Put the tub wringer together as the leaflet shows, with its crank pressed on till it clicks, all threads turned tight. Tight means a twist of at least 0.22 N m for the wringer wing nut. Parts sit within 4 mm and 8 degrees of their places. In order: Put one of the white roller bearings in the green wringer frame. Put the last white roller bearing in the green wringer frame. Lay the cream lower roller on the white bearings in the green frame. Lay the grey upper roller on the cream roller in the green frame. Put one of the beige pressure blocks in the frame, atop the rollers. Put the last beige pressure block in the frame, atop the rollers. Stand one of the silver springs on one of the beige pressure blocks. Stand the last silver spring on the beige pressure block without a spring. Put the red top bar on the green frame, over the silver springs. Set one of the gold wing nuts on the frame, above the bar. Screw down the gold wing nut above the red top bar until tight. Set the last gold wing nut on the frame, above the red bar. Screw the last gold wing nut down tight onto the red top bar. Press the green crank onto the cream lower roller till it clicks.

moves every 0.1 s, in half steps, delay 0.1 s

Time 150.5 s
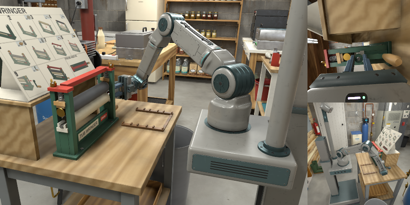C519 R455588516449501414500600501025e520515530

hold
R498498494
R500498500
R500498502
hold
R498498500
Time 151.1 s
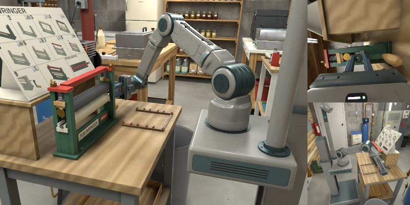C519 R455588516450501414500600501025e520515530

R500498502
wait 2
R500498506
R501498508
hold
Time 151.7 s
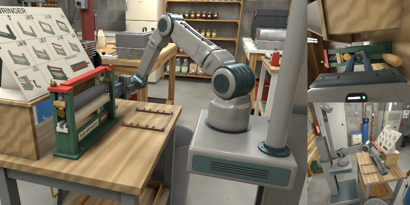C519 R455588516450501413500600501025e520515530

hold
hold
R500500500 B500500500
hold
hold
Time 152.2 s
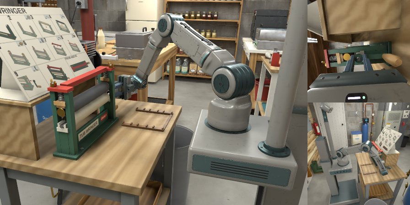C519 R455588516450501413500600501025e520516530

hold
R500500500500500500519
hold
hold
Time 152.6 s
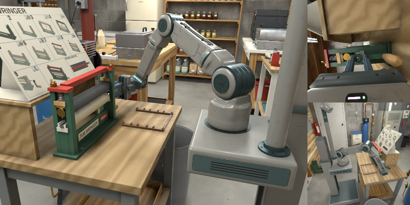C519 R455588516450501413500600501040e520516530

hold
R502500502
R508494524
R518486553500502500500
R533462568
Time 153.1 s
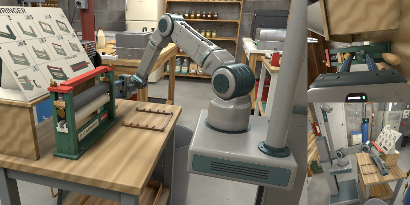C519 R457586521450501413500600501044e522516532

R545440563
R543432547e553464510
R536444532e547470509
R521466519e528482504
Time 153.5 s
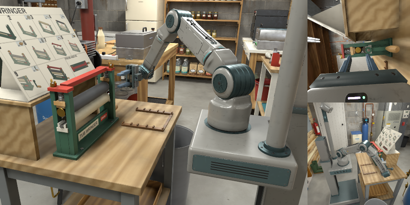C519 R465575531449501414500600501044e531510534

R508484505
hold
hold
hold
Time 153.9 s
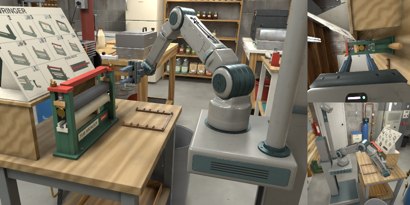C519 R466573532450501414500600501044e532509533

hold
hold
hold
hold
